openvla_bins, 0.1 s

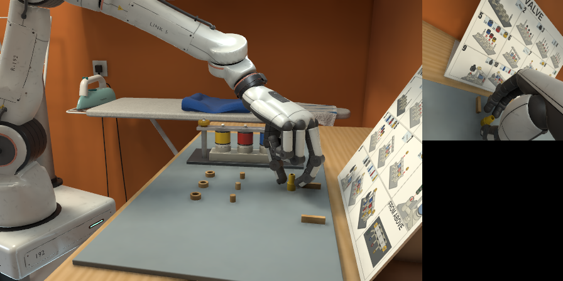R 167 74 802, 6 99 15, 79 5 -62, 24, tips 21 44 177, 34 89 178, 9 89 178, -14 57 93, -31 56 85. Base. Camera 320, -1 -97 -26

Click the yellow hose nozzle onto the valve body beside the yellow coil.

128 128 128 128 128 128 31 128 130 128 128 126 128 128 126 128 128 128 128 128 128 128 128 128 128
